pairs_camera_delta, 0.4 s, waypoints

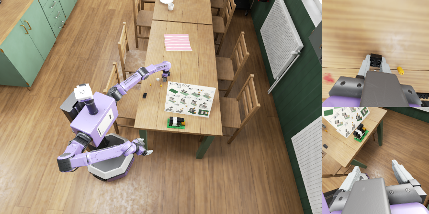R -101 268 1421, 48 10 87, 61 68 -41, 94. L 44 -286 2176, -4 55 83, -23 81 -54, 30. Base. Camera 2431, 4 -55 -84

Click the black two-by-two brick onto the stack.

R: position x=+0 y=+0 z=+0 | L: position x=-12 y=+7 z=-67 rotation rx=+0.0 ry=-0.2 rz=-0.4 grip=-30 | base forward=+0 left=+0 turn_left=+0.0
